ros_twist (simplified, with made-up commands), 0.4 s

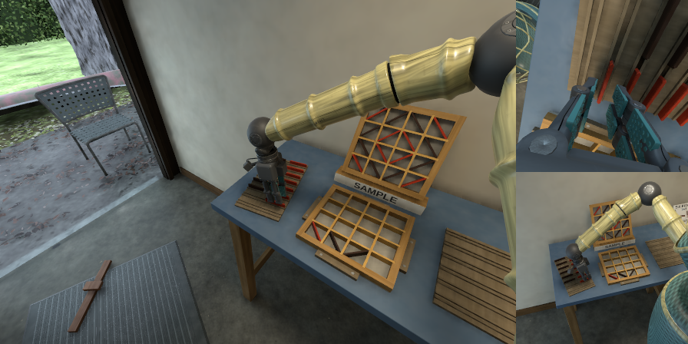R 707 -12 60, -6 -19 -98, 95 -33 0, 26. Base. Camera 171 -46 607, 76 13 -64, 14 -99 -4

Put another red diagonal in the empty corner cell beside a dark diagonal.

twist: {linear: {x: 0.000, y: 0.000, z: -0.044}, angular: {x: 0.00, y: 0.00, z: 0.00}}
gripper: {position: 0.026}
cmd_vel: {linear: {x: 0.000, y: 0.000}, angular: {z: 0.000}}
